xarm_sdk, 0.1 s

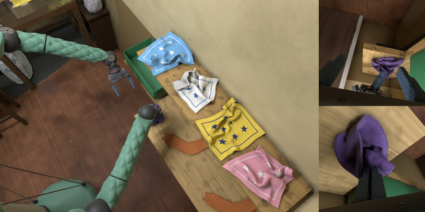R 887 77 844, 33 33 -89, -76 65 -5, 3. L 818 280 865, -3 -77 -64, 100 -4 0, 95. Base. Camera 624 -423 2079, 23 37 -90, 83 -55 -2
right.set_servo_cartesian([886.9, 77.0, 843.7, -177.0, 27.5, -129.0])
right.set_gripper_position(24)
left.set_servo_cartesian([818.0, 280.3, 864.7, -179.9, 50.2, 88.0])
left.set_gripper_position(736)
base.move(0.0, 0.0, 0.0)

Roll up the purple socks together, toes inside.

right.set_servo_cartesian([887.6, 75.7, 843.9, -177.0, 27.5, -129.0])
right.set_gripper_position(0)
left.set_servo_cartesian([818.0, 280.4, 864.7, -179.9, 50.2, 88.0])
base.move(0.0, -0.1, 0.0)
